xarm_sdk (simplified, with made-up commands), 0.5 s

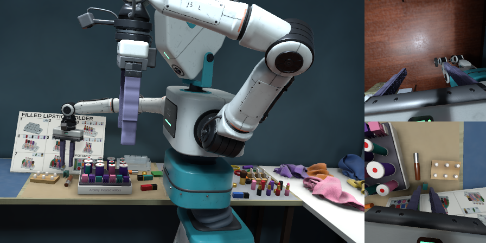R 498 -587 846, 1 1 -100, 95 -30 1, 28. L 306 398 1242, 0 0 -100, 0 -100 0, 128. Base. Camera 354 1068 1390, -22 -96 -18, -97 21 9
right.set_servo_cartesian([498.4, -587.3, 846.5, 179.3, -0.6, 72.7])
right.set_gripper_position(187)
left.set_servo_cartesian([305.6, 397.6, 1241.5, 179.9, -0.1, 0.1])
left.set_gripper_position(850)
base.move(0.0, 0.0, 0.0)

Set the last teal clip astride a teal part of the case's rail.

right.set_servo_cartesian([498.3, -587.0, 833.1, 179.9, 0.2, 72.7])
left.set_servo_cartesian([305.8, 397.6, 1241.5, 180.0, -0.1, 0.1])
base.move(-0.1, 0.0, 0.0)
